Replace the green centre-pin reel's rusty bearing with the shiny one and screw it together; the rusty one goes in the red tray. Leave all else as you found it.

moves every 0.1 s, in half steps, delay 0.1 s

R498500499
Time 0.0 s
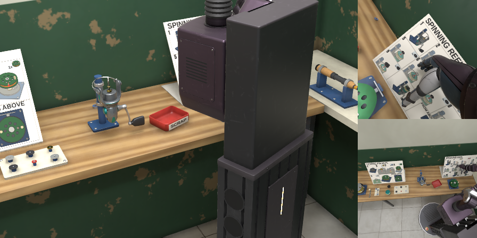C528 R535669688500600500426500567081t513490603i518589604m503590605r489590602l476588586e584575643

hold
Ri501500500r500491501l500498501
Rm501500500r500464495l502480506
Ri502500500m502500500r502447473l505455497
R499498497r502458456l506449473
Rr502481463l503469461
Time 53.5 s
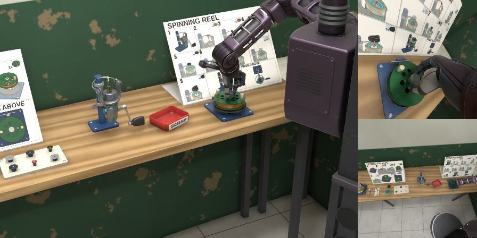C528 R540697659500600500550500587026t513520604i520559606m506558605r492534555l482533550e584613646

R498496499500586500500e436488467
R498496499500548500500
hold
R501498496500502500500
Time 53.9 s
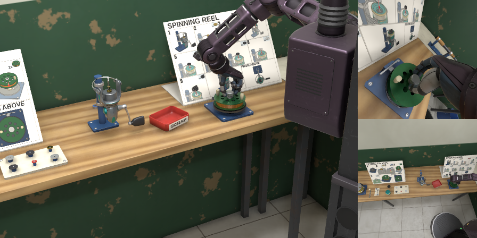C528 R540696659500600501585500553026t513520604i520559606m506558605r492534555l482533550e571610640

hold
hold
Rt500503500i500495500m500497500
Rt500505500i500494500m500495500
Ri500494500
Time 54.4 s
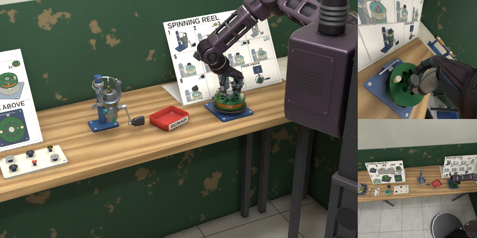C528 R540696659500600501585500553025t513520604i520558606m506558605r492534555l482533550e571610640

Rt500499500i500498499m500495500
Rt500506499i499495499m500498499
Rt501515495i498491497m499494497r500501498l500500498
R499498497500498500500t501519494i498490497m499493497r500500497l501500498
R499498497500470500500t501516495m500494497e503482499
R501498498500434500500m500494498r500500498l501500498
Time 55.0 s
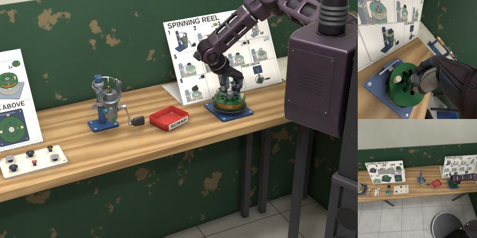C528 R540696659500600500584500555018t512524604i520554606m505553605r492534553l482533548e571609640

R501498498500408500500r500500498
R501498498500396500500t502517495i499490497r500500498l500500498
R501498498500392500500t503519494i498489497m500492497r500500498l500500498e580496532
R500498496498390499500t503521493i498488496r500500498e613528545
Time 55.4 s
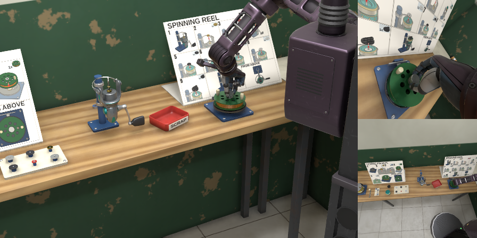C528 R540696659500600501542500591018t512523604i520554606m505553605r492534551l483533546e576604642

R500500496499390502500m500491496r500500498l500500498e637552546
R499498497499388502500i498487495r500501498l500501498e644558533
R500498496499388502500e637560518
R500498496499390502500e618550504
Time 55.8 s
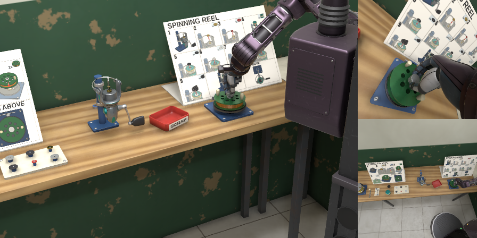C528 R540696659500600500466500594017t513524604i520554606m505553605r492534549l482533544e601612650

R501498496499394502500e593538497
R501500496499398502500r500501499l500501499
R501500496499416502500
R500498496499442502500
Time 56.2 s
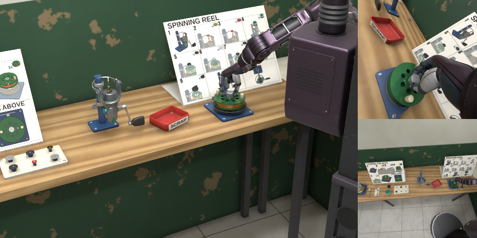C528 R540696659501600500411501545017t512525604i520554605m506554605r492535548l482534543e619618650

R500498496499460502500
R501498498500468500500e468466499
R501498498500470500500
R499498497500470500500
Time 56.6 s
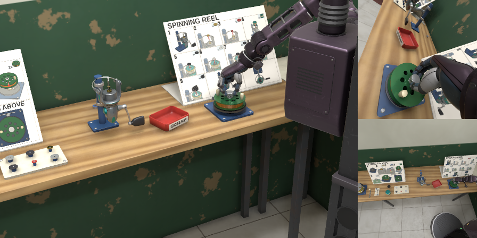C528 R540696659499600500401499511017t512524604i520554605m506554605r492535547l482535543e614610650

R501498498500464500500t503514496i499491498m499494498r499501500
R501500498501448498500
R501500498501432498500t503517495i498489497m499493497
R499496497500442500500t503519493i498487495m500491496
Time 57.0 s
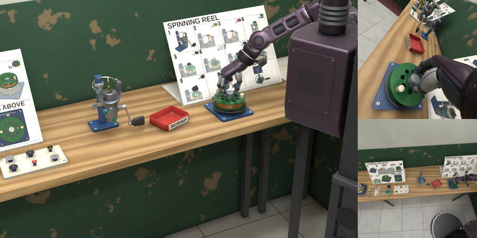C528 R540696659500600500401500485017t513524604i520555606m505554605r491536547l482535543e618619650

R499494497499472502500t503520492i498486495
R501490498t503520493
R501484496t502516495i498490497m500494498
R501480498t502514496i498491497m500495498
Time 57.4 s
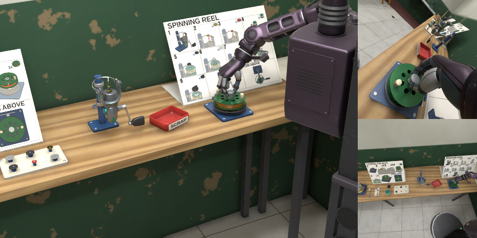C528 R540695659500600499408499460017t513524604i521554605m505553604r491536547l482535543e616624650

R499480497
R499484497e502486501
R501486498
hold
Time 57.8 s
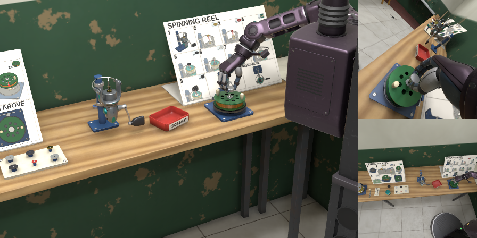C528 R540692659500600500408500460017t513524604i520554605m505552604r491536547l482535543e617622650

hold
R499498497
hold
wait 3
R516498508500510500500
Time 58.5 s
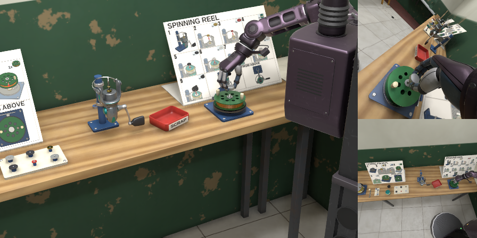C528 R540691659500600500408500460017t513524604i520554605m505552604r491536547l482535543e617621650

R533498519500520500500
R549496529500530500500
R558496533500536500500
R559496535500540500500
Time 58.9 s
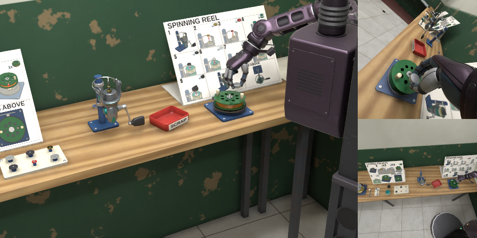C528 R547690664500600499403500475017t513524604i520554605m505552604r491536547l482535543e623621649

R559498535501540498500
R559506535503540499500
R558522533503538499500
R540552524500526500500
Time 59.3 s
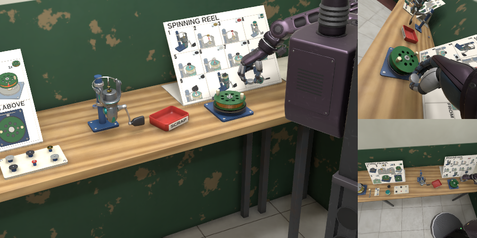C528 R559691672500600500400500503017t513524604i520554605m505552604r491536547l482535543e635620646

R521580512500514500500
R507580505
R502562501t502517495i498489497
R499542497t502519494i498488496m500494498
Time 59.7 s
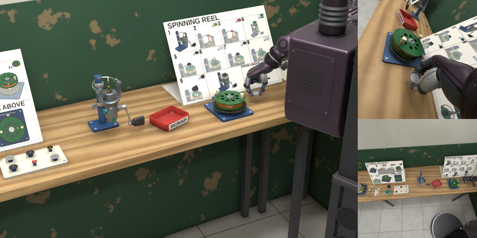C528 R564706675500600500401500513017t513524604i520554605m505552604r491536547l482535543e636625646

R500530496t502514496i499490497m500497499
R499516497m500496499
hold
hold
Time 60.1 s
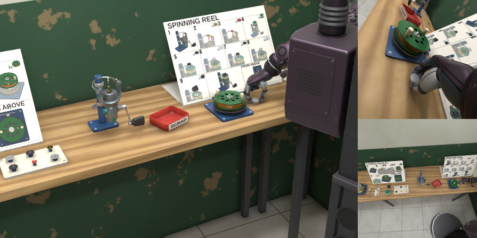C528 R564711675500600500401500513017t513524604i521554606m505553605r491536547l482535543e633628646

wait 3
R499498497
hold
hold
Rt501507498i499495499m500498499
Rt501500500i500499500m500499500
Rt500498500i500502500m500502500
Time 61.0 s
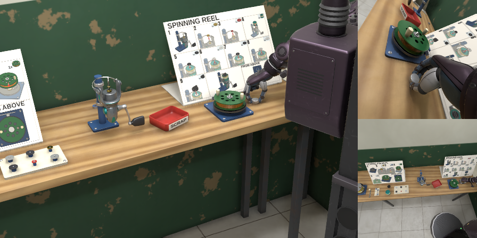C528 R564711675500600500401500513018t513524604i521555606m506553605r491536547l482535543e633628647

Rt500496500i500504500m500504500
Rt500494500i500508500m500508500r500500501l500500501
R499498497i499506499r500500503l500498504
Rt500497500r500498505l500499503
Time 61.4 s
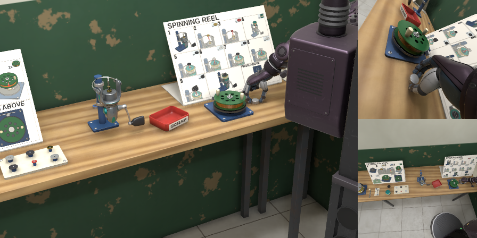C528 R564711675500600500401500513029t513518604i521561606m506559605r491536548l482535543e633628647

Ri499500500r500499503l501498503
R499488497r500498503l501499504
R499470497r500499503
R499446497
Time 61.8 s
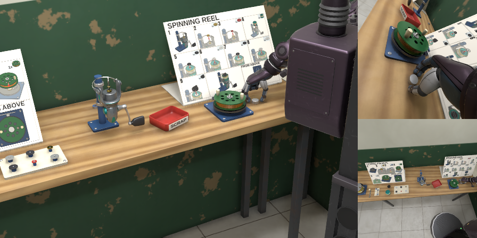C528 R564710675500600500401500513032t513517604i520562606m506561605r491534553l482532548e633628646

R500424496r500500502
R492412486500506504500
R482414469503512510500l500500501
R472434455504518517500
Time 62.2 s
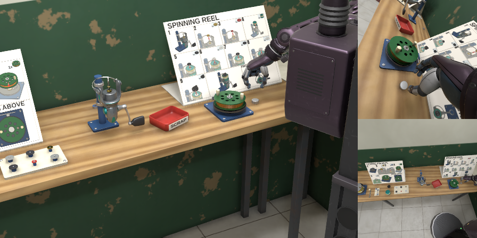C528 R563694673498600501401498515032t513517604i520562606m506561605r491534555l482532549e639622645

R464462443507522522500
R461486438507522522500
R460496438506522524500
R465500446505520521500
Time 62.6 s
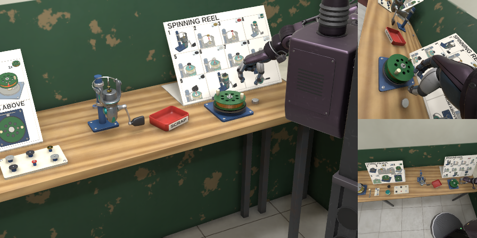C528 R555687662484599507406483529032t513517604i520562606m506561605r491534555l482532550e644622642

R473500460502516516500
R482498474502510511500
R490498488
hold
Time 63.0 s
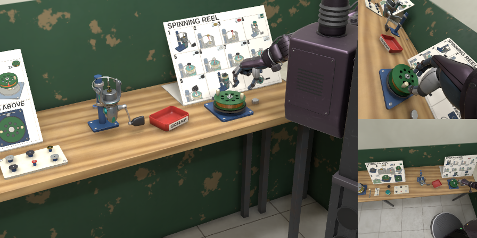C528 R550687655475596511411473537032t513517604i520562606m506561605r491534555l482532550e644625642

hold
hold
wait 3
R500514500t500501500i500498500m500499500
R500528500499502502500t500507499i500495499m500497499r500500499l500501499
